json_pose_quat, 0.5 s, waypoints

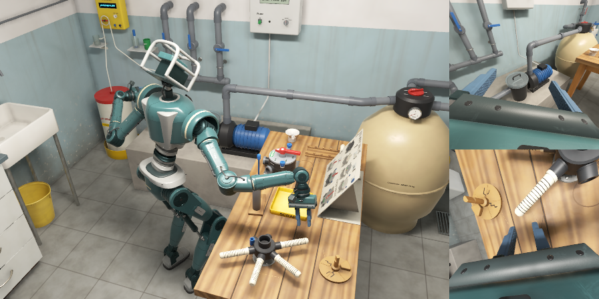R 141 -776 891, -21 -34 -92, -46 86 -22, 33. L 213 536 1024, 97 -11 -20, -16 -94 -28, 110. Base. Camera -839 -1493 2058, 52 65 -55, 76 -65 -4
{"right": {"position": [0.141, -0.776, 0.891], "rotation": [0.143, 0.221, -0.954, 0.146], "gripper": 0.033}, "left": {"position": [0.213, 0.536, 1.024], "rotation": [0.058, -0.759, 0.156, -0.630], "gripper": 0.110}, "base": [0.000, 0.000, 0.000]}

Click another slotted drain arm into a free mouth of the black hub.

{"right": {"position": [0.175, -0.758, 0.885], "rotation": [0.094, 0.470, -0.865, 0.148]}}
